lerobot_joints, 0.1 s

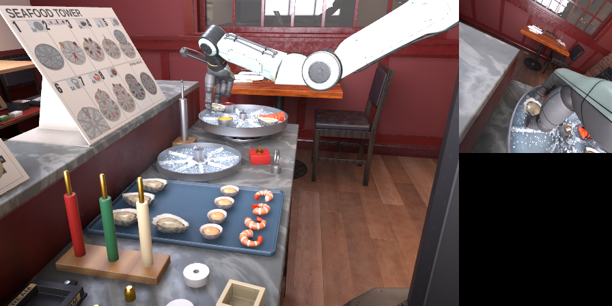R joints 58 49 58 -37 -92 81, 372 -694 103, 10 -15 -98, -79 -61 2, 27, tips 20 24 149, 20 86 150, 8 53 78, -13 51 69. Torso joints 603. Base. Camera 959 430 404, -47 -81 -36, -86 50 0
{"j1.pos": 58.0, "j2.pos": 49.2, "j3.pos": 57.6, "j4.pos": -36.7, "j5.pos": -91.7, "j6.pos": 81.4, "grip.pos": 23, "thumb_x.pos": 19.6, "thumb_y.pos": 24.0, "thumb_z.pos": 148.8, "index_x.pos": 19.5, "index_y.pos": 86.0, "index_z.pos": 150.2, "middle_x.pos": 8.4, "middle_y.pos": 53.3, "middle_z.pos": 77.6, "ring_x.pos": -13.3, "ring_y.pos": 50.6, "ring_z.pos": 69.1, "t1.pos": 602.7, "forward.pos": 0.0, "left.pos": 0.0, "turn_left.pos": 0.0}

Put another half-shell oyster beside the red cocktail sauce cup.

{"j1.pos": 58.0, "j2.pos": 48.9, "j3.pos": 57.4, "j4.pos": -36.7, "j5.pos": -91.2, "j6.pos": 81.7, "grip.pos": 10, "thumb_x.pos": 20.3, "thumb_y.pos": 32.1, "thumb_z.pos": 147.7, "index_x.pos": 20.3, "index_y.pos": 79.4, "index_z.pos": 148.8, "middle_x.pos": 8.4, "middle_y.pos": 53.3, "middle_z.pos": 77.5, "ring_x.pos": -13.3, "ring_y.pos": 49.9, "ring_z.pos": 69.7, "t1.pos": 602.7, "forward.pos": 0.1, "left.pos": 0.0, "turn_left.pos": 0.0}
